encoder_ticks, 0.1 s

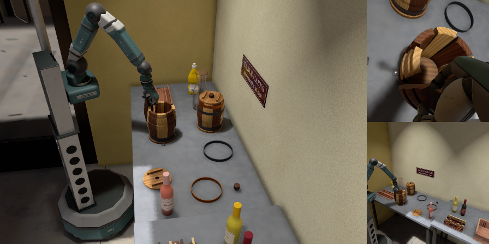R joints 44 23 122 28 16, 363 -263 213, -22 45 -87, 45 -74 -50, 10, tips 18 28 108, 18 60 107, 6 46 64. Torso joints 781. Base. Camera -247 -1673 1169, 42 70 -58, 86 -51 1
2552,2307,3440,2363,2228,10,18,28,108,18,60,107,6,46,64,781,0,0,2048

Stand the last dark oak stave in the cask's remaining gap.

2555,2316,3426,2367,2226,0,17,31,105,19,56,106,6,45,64,781,0,0,2048
